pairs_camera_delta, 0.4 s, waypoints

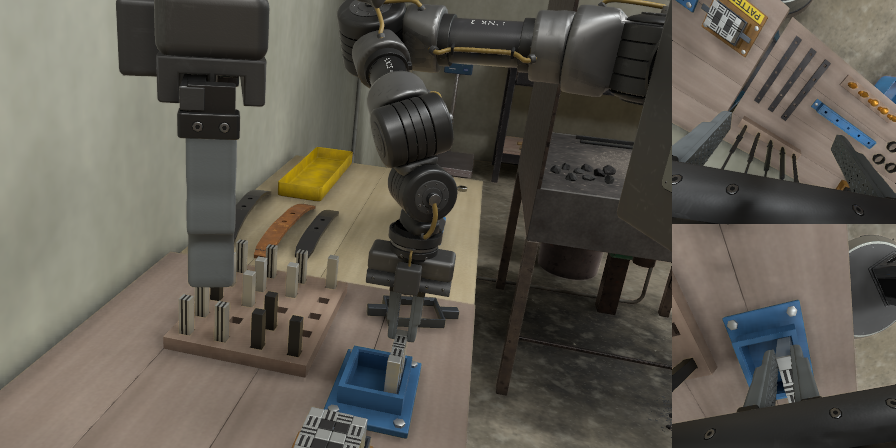R 93 147 885, -8 93 37, 97 15 -19, 16. L -68 -5 356, -8 93 36, 16 37 -91, 110. Base. Camera 537, 8 -93 -36

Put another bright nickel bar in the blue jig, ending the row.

R: position x=+1 y=+0 z=+0 rotation rx=+0.1 ry=+0.0 rz=+0.0 grip=+10 | L: position x=+0 y=+0 z=+0 | base forward=+0 left=+0 turn_left=+0.0
